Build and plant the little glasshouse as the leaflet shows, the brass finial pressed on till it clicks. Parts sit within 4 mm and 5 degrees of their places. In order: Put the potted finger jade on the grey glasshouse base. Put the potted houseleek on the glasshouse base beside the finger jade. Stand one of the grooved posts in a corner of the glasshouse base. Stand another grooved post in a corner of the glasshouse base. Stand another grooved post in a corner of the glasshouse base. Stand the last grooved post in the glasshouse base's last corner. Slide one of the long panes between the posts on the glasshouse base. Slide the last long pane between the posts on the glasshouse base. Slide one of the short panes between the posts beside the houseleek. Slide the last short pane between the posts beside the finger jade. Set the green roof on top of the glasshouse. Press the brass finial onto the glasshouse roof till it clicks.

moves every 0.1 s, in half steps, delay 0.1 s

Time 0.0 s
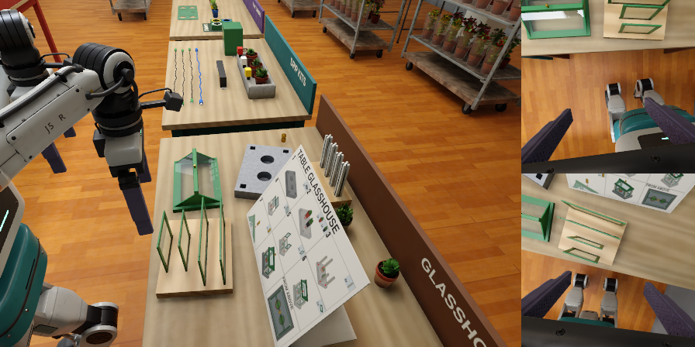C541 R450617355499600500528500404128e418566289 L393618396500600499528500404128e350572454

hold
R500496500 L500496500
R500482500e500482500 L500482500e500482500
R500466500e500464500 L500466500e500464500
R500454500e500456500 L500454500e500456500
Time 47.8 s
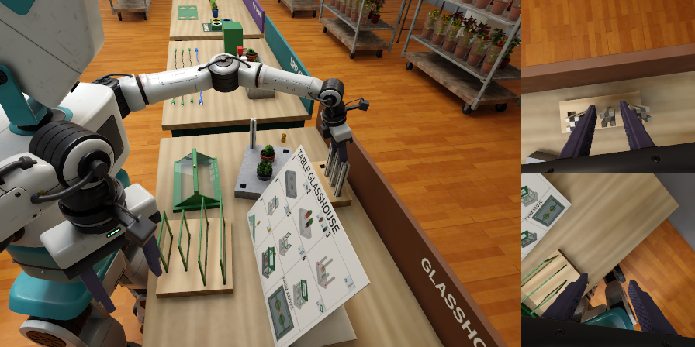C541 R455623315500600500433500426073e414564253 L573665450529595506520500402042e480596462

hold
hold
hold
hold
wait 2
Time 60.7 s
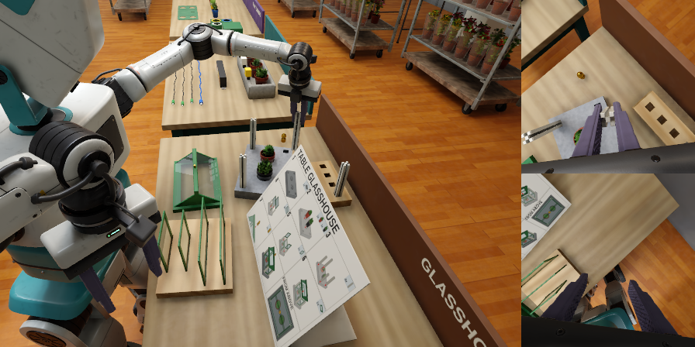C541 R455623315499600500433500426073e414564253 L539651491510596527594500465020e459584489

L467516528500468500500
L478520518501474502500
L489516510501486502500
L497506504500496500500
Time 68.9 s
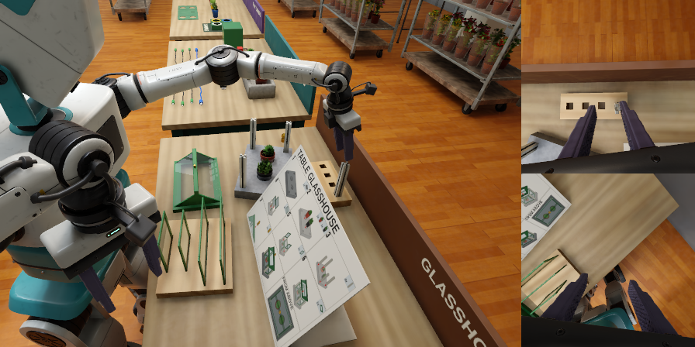C541 R455623315500600500433499426073e414564253 L573650441528596509528500404042e481589454

L508514489
L503504496
hold
hold
L501518502
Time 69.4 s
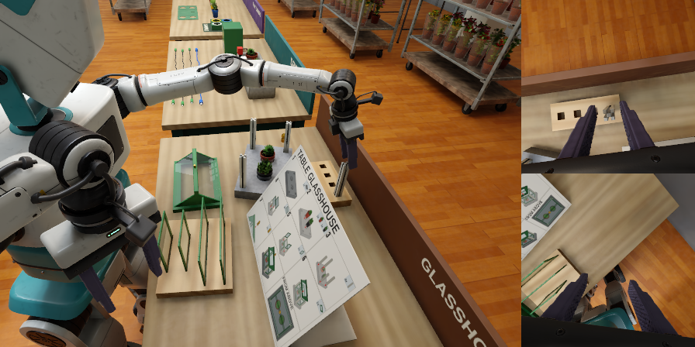C541 R455623315500600500433500426073e414564253 L575653438529596506519500402042e483592451

L501534502499498498500
L498542501
L500540500
L500536500
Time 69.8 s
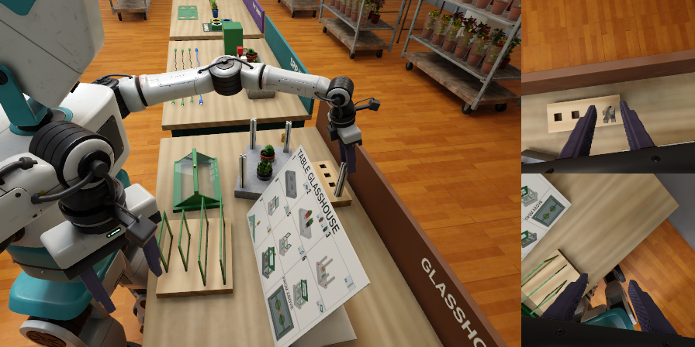C541 R455623315500600500433500426073e414564253 L575659438530595506520500402042e482594453

L500528500
L500514500
hold
hold
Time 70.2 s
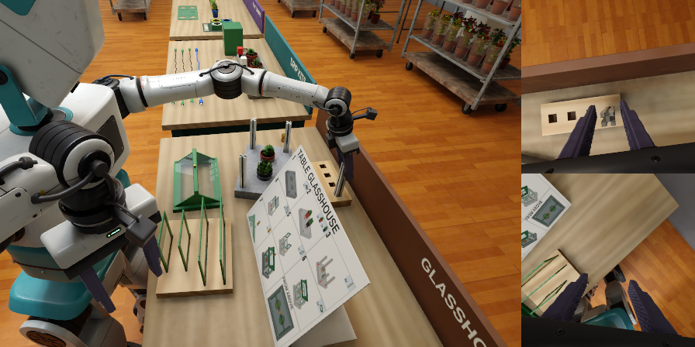C541 R455623315500600500433500426073e414564253 L575665438530595506520500402042e483597453

L500500500500500500460
L500502500
hold
hold
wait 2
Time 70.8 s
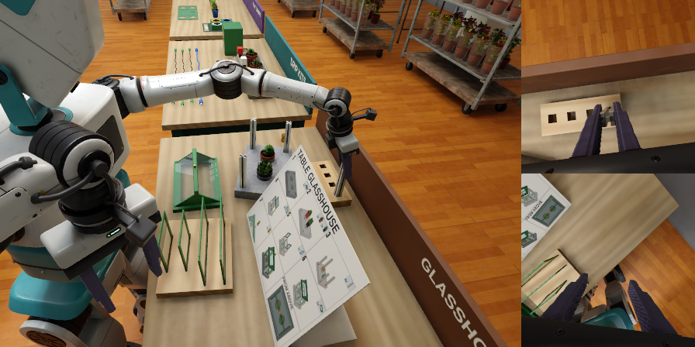C541 R455623315500600500433500426073e414564253 L575665438530595506520500402020e483597453

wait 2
L500486500
L500470500
L500460500
L497460499
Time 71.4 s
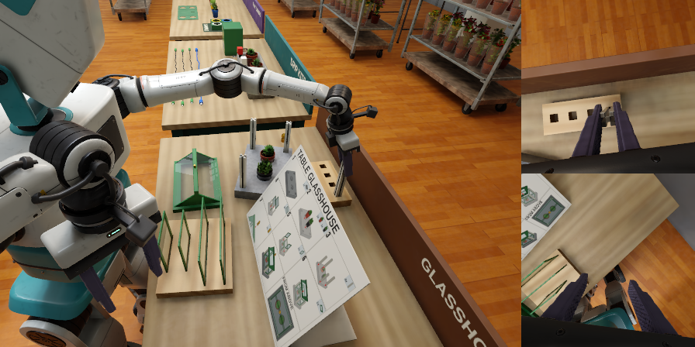C541 R455623315499600500433499426073e414564253 L575662438530595506520500402020e483595453

L484454499500504500500
L465450502500510500500
L439458505500514500500e467456578
L417472505501516502500
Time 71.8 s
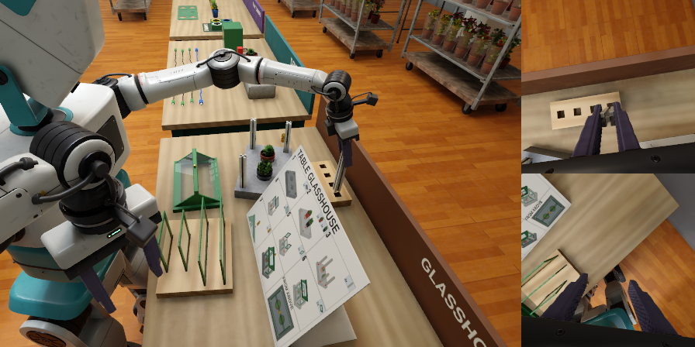C541 R455623315499600500433499426073e414564253 L572653438530595505516500401020e480590459

L403488505499518503500
L399498505499518503500
L397504506499518503500
L399508505499518503500
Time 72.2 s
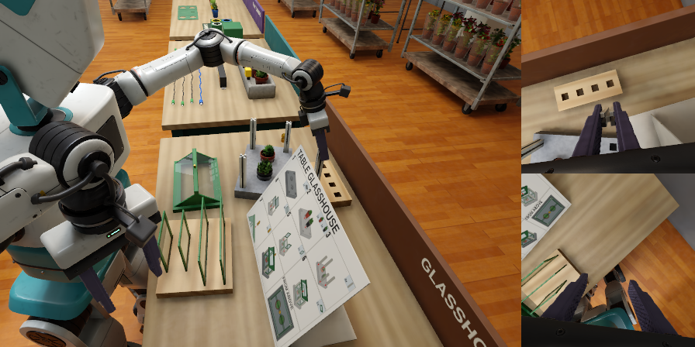C541 R455623315499600500433500426073e414564253 L552649438531595501503500400020e468584478

L408514505499516503500
L421518505501514502500e455508548
L443524503501512502500e470504529
L469526501501508502500e484510517
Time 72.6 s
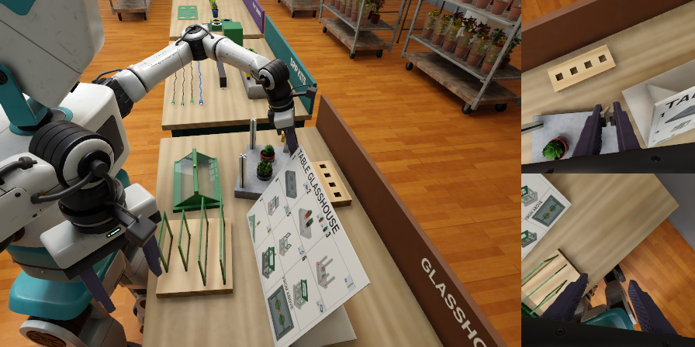C541 R455623315499600500433500426073e414564253 L532651439531595498491500400020e457586492

L487518500499504503500e495510507
hold
hold
L500500500
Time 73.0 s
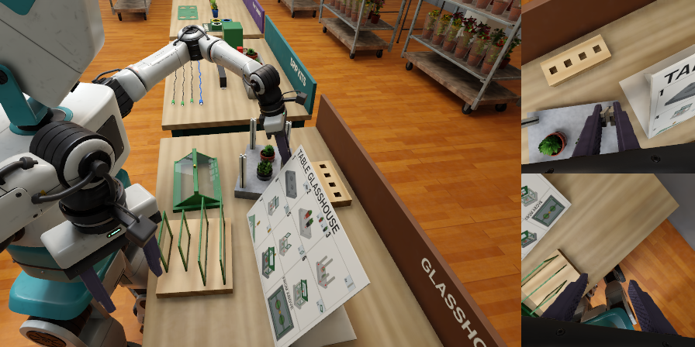C541 R455623315499600500433499426073e414564253 L528655439530595496487500401020e454587494

L500504500
L499506498500502500500
L499508498
L499510498
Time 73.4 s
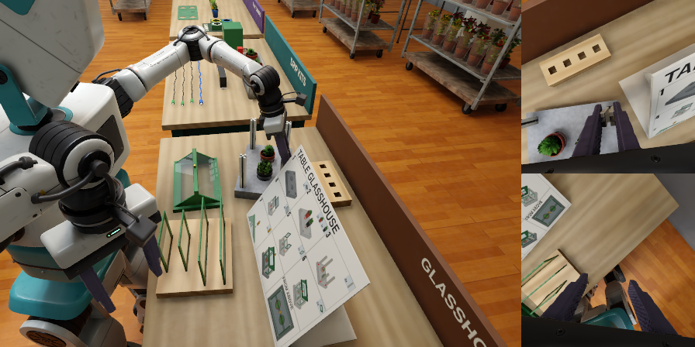C541 R455623315500600500433500426073e414564253 L528656439530595496487500401020e454587494

L500510500
L500510500
L500510500
L500512500
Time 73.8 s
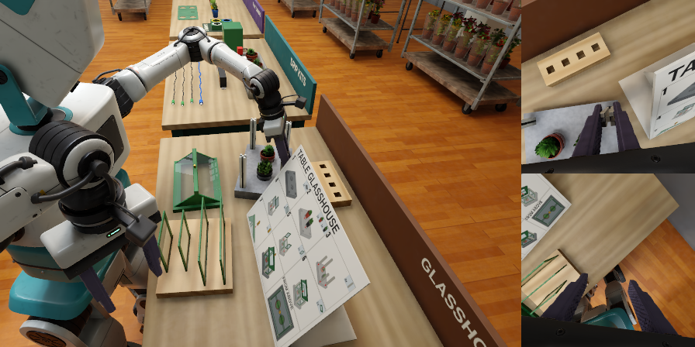C541 R455623315500600500433500426073e414564253 L528658439530595496487500401020e455588494

L500512500
L498512501500500500500
L498510501
L499510498
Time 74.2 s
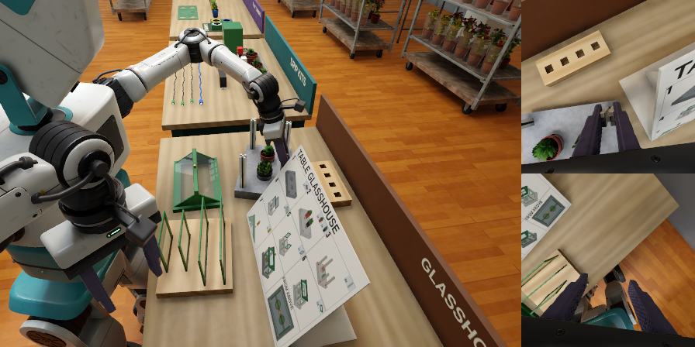C541 R455623315500600500433500426073e414564253 L528661439530595496487500401020e455589494

L500510500
L500512500
L500512500
L500510500
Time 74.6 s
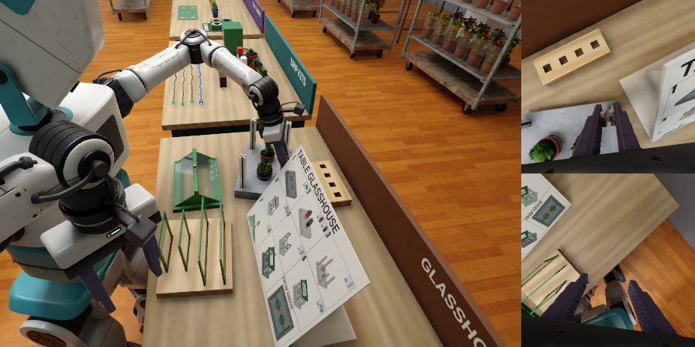C541 R455623315500600500433500426073e414564253 L528663439530595496487500401020e455590494

L500510500
L500510500500500500516
L500508500
hold
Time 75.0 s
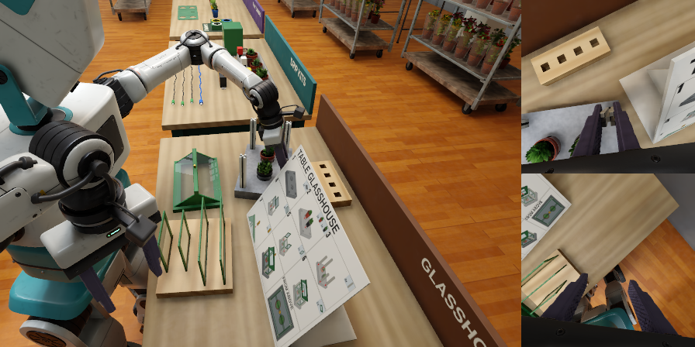C541 R455623315500600500433500426073e414564253 L528665439530595496487500401020e455591494

hold
hold
hold
hold
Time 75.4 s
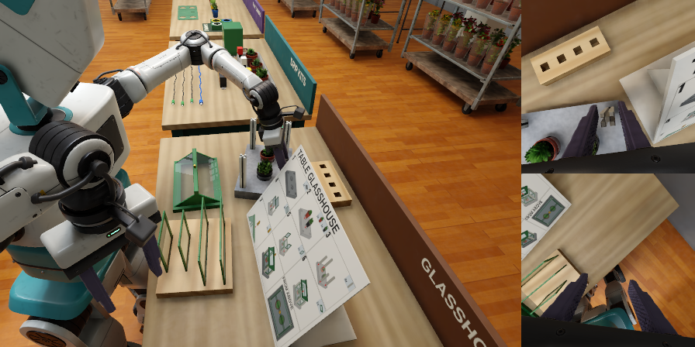C541 R455623315500600500433500426073e414564253 L528665439530595496487500401036e455591494

hold
L500480500
L500460500
L499448498
L497446499501496502500
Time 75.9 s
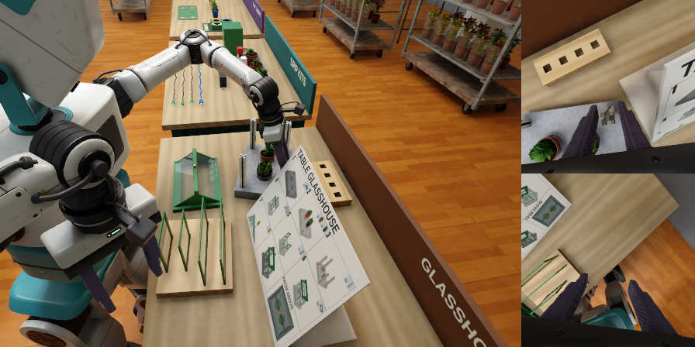C541 R455623315500600500433499426073e414564253 L528661439530595496487500401036e455590494

L486448494500482504500e502472490
L473452487500470504500
L463460481501464506500
L457470478501462506500
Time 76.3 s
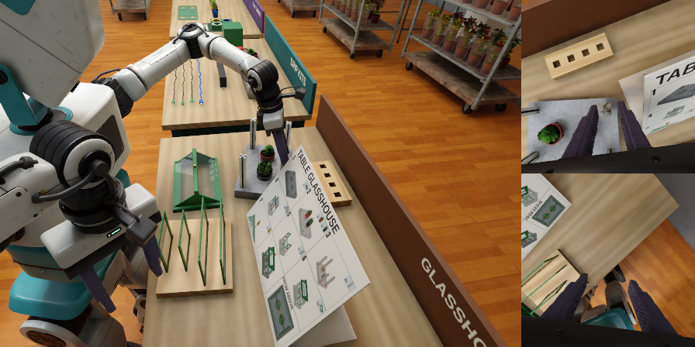C541 R455623315499600500433499426073e414564253 L525650437529596500499500400036e455584493

L452476473499462507500
L450480470499462507500
L452488464499464507500
L455496461497464506500e515474472
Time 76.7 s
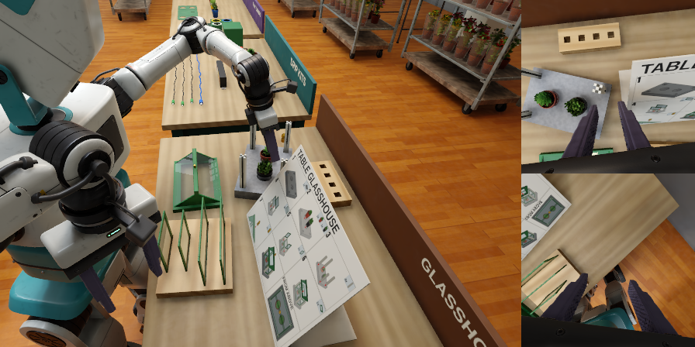C541 R455623315499600500433499426073e414564253 L515644431523597507527500404036e457579489

L459500456497462506500
L461504455497462506500
L463510451497462506500
L465512451494462505500
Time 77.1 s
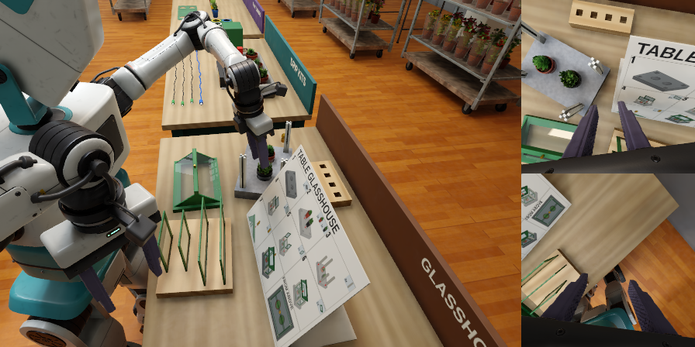C541 R455623315500600500433499426073e414564253 L506644422516598511553500415036e462574482

L467512450494464505500
L469514449496464505500
L470516446496462505500e519488459
L470518446493462504500e515488460
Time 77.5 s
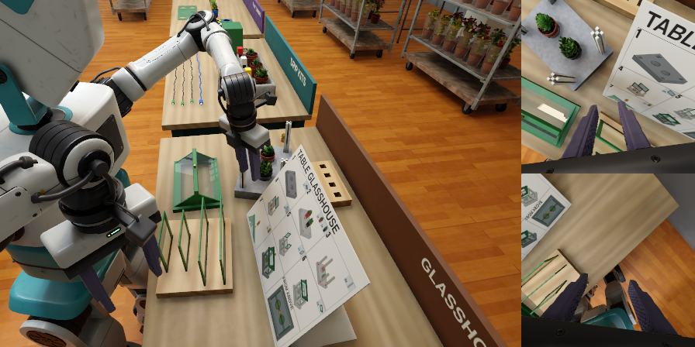C541 R455623315500600500433499426073e414564253 L499647411510599511574500433036e467572473

L472518447493464504500
L473518449493464504500
L475518448493462504500
L474520446492462502500
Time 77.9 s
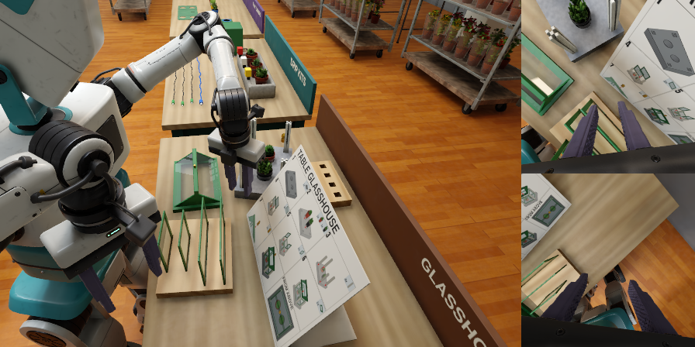C541 R455623315500600500433499426073e414564253 L493651399504600509590500456036e471570464

L474520446494464501500
L474520446494464501500
L476520445492462502500e508494460
L477520447492464502500
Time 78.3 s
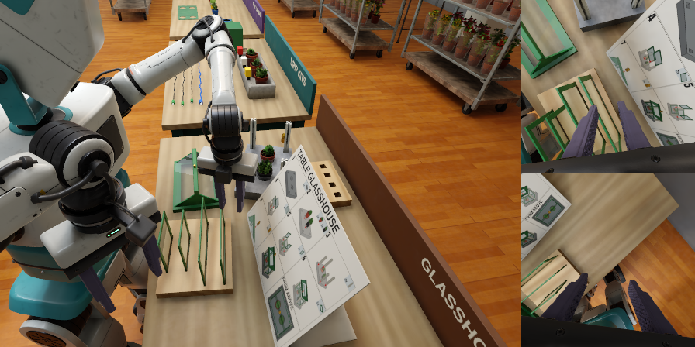C541 R455623315500600500433499426073e414564253 L487655387501600505599500483036e474570456

L480516454493468499500
L483514464495474498500
L492508480497486499500
L497502495498496501500
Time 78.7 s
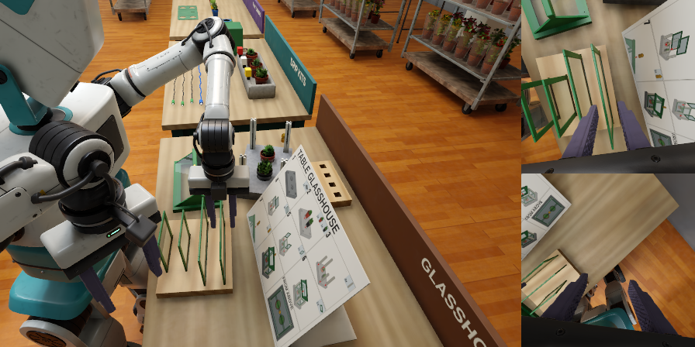C541 R455623315500600500433499426073e414564253 L483659377500600501600500507036e476569448

hold
hold
L501514502
L501528502
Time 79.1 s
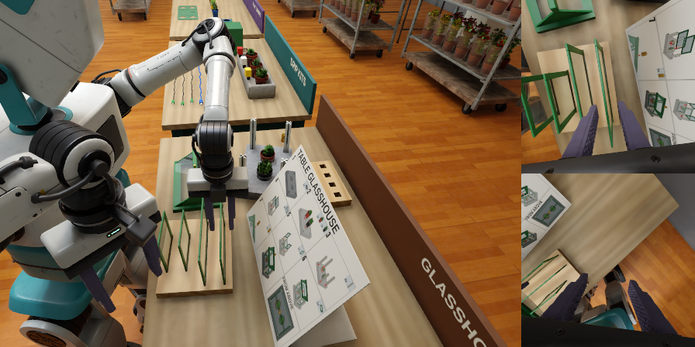C541 R455623315500600500433499426073e414564253 L483659376500600500600500509036e476570448

L501534502
L501534502
L499530503
L500522500
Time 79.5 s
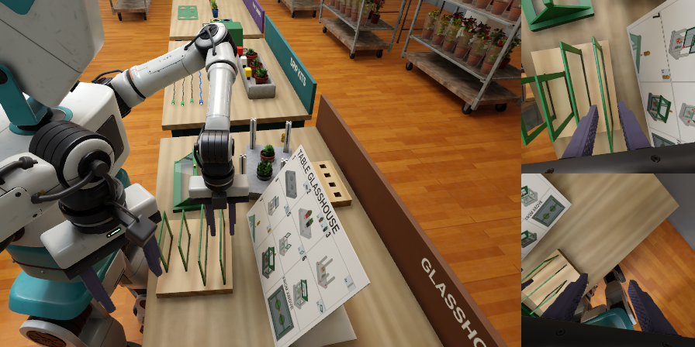C541 R455623315500600500433500426073e414564253 L483666377500600500600500509036e477573447

L500512500
hold
hold
L500500500500500500465
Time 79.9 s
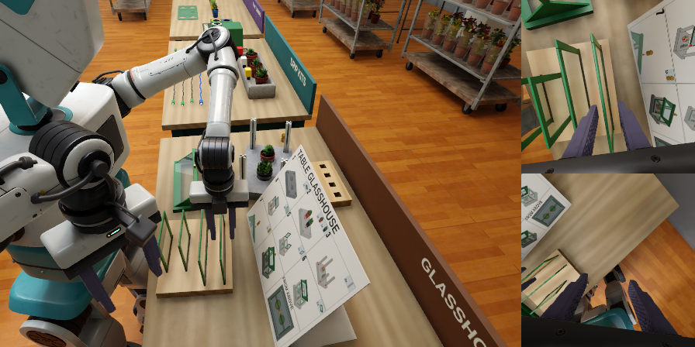C541 R455623315500600500433500426073e414564253 L483669377500600500600500509036e478574447

hold
hold
hold
hold
hold
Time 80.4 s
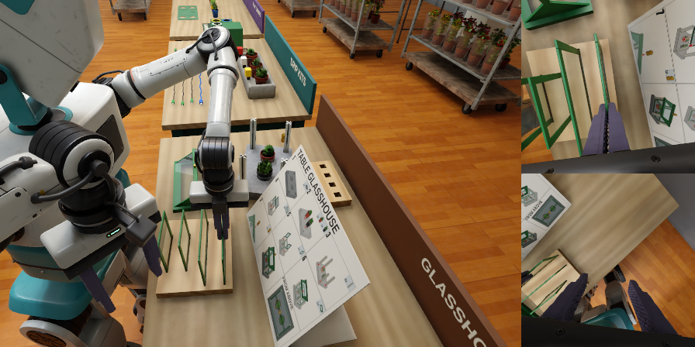C541 R455623315500600500433500426073e414564253 L483669377500600500600500509003e478574447

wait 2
L500486500
L500468500
L500456500
L501450502
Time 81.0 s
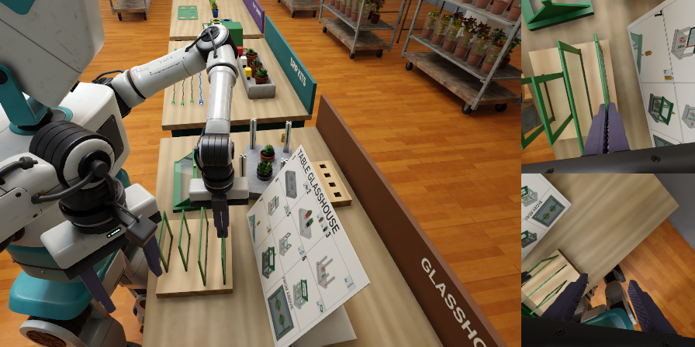C541 R455623315499600500433499426073e414564253 L483666377500600500600500509003e477573447

L506434508500502500500e482470516
L510416515500504500500e476466524
L516408530500506500500e474470536
L522408543500506500500e473476543
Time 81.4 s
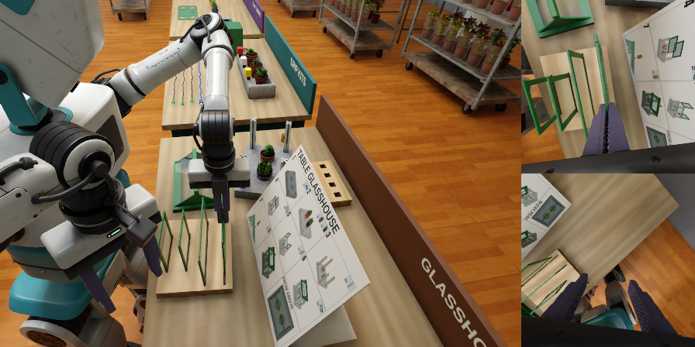C541 R455623315499600500433500426073e414564253 L484651378500600500600500507003e474567451

L530414554501506502500e473482548
L537422562503506501500
L541432569502506499500
L543442577500504500500
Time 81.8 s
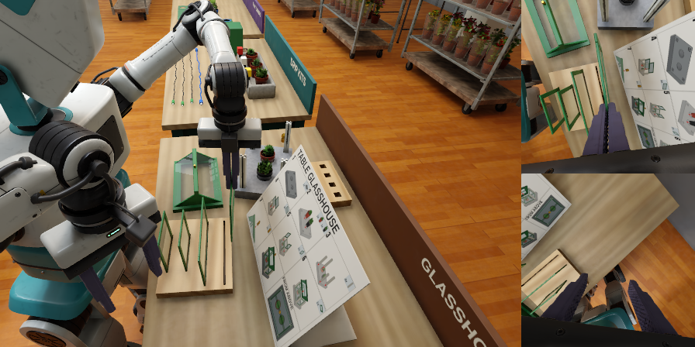C541 R455623315500600500433500426073e414564253 L490633390500600500600500503003e468563461

L547456586500504500500
L551466589502506499500
L552478590502506499500e482512543
L553486592502506499500e482514539
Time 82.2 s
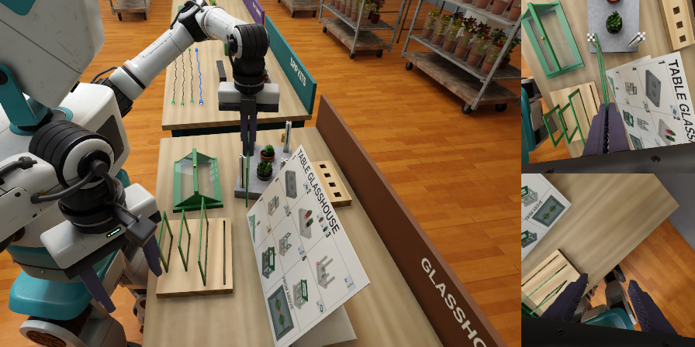C541 R455623315500600500433500426073e414564253 L500622408500600499600500499003e463566473

L552492595502506499500e485518535
L554496594502506499500
L554502594502504499500
L554504594502504499500
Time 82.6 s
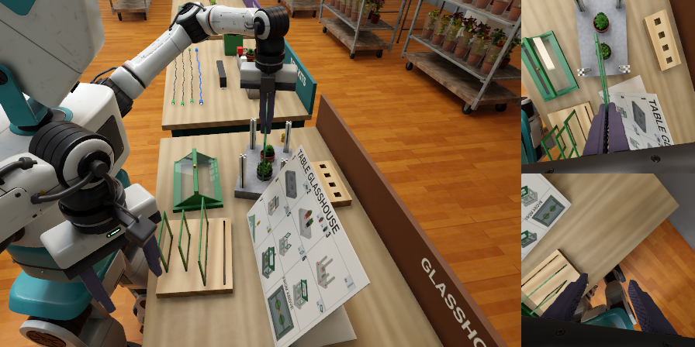C541 R455623315500600500433500426073e414564253 L511620429500600499600500494003e459570481

L553504592502506499500
L552506590502506499500
L549512585502506499500e501510506
L542518575e504508503
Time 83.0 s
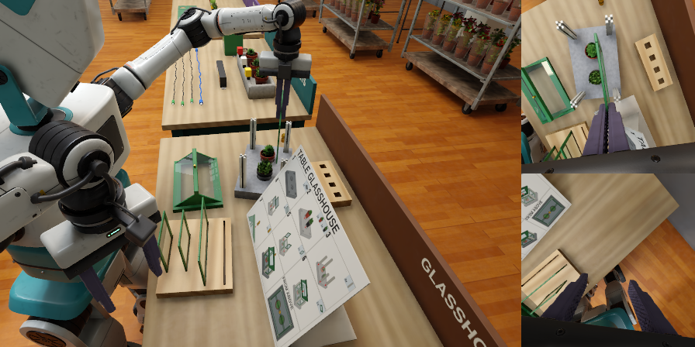C541 R455623315500600500433500426073e414564253 L521621449500600499600500490003e459574485

L530524552502504499500e504510503
L518526529
L508516511
hold
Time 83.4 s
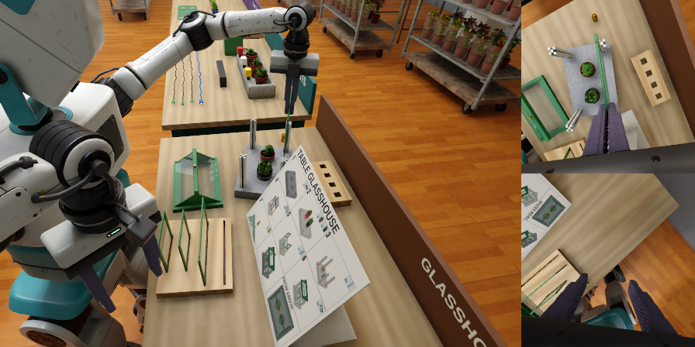C541 R455623315500600500433500426073e414564253 L528626462500600500599500487003e459576486

hold
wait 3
L500502500
L501506502
L501508502
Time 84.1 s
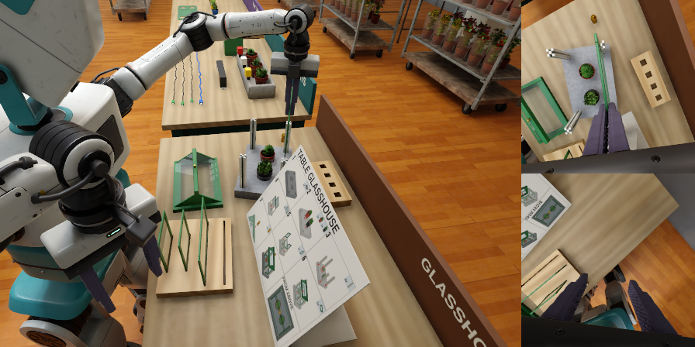C541 R455623315500600500433500426073e414564253 L528627462500600500599500487003e459577486

L500510500
L500510500
L500510500
L500510500
